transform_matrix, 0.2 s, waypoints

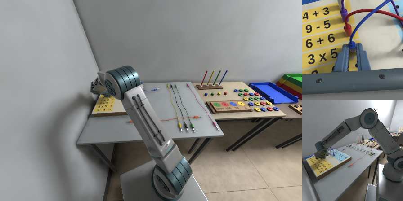R 720 147 64, 60 -33 -73, -48 -88 0, 13. Base. Head -23 43. Camera 0 117 587, 67 -29 -68, -39 -92 0
matrix: 0.644 -0.479 0.596 0.720 -0.351 -0.878 -0.325 0.147 0.679 0.000 -0.734 0.064; gripper: 0.013
base: 0.000 0.000 0.000
head: -0.406 0.749

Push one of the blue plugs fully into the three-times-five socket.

matrix: 0.645 -0.480 0.595 0.720 -0.353 -0.877 -0.325 0.147 0.678 -0.001 -0.736 0.065; gripper: 0.023
